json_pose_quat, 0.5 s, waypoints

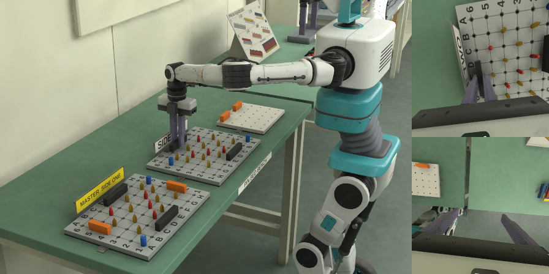R 360 -423 279, 0 0 -100, 0 -100 0, 128. L 530 373 26, 0 0 -100, -100 -5 0, 15. Base. Camera -422 1834 856, 45 -79 -42, -87 -50 -1
{"right": {"position": [0.360, -0.423, 0.279], "rotation": [0.000, -1.000, 0.001, 0.000], "gripper": 0.128}, "left": {"position": [0.530, 0.373, 0.026], "rotation": [0.001, -0.726, 0.688, -0.001], "gripper": 0.015}, "base": [0.000, 0.000, 0.000]}

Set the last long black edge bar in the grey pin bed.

{"right": {"position": [0.360, -0.422, 0.279]}, "left": {"position": [0.530, 0.373, 0.017], "rotation": [-0.001, -0.726, 0.687, 0.001], "gripper": 0.000}, "base": [-0.001, 0.000, 0.000]}
